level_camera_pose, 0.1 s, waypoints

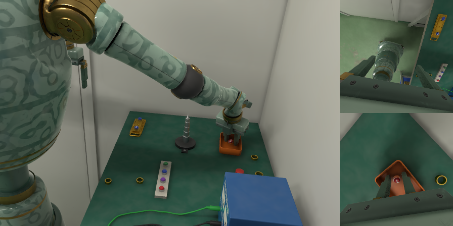R 275 654 1001, 16 95 25, 81 2 -59, 30. L -322 436 979, 0 100 0, 98 0 -20, 110. Base. Camera 673, 3 48 88, 100 -6 0
R569664500516595525581502441030 L419609495500600500598500480110 B500500500

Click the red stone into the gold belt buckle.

R569663500516595525580502441030
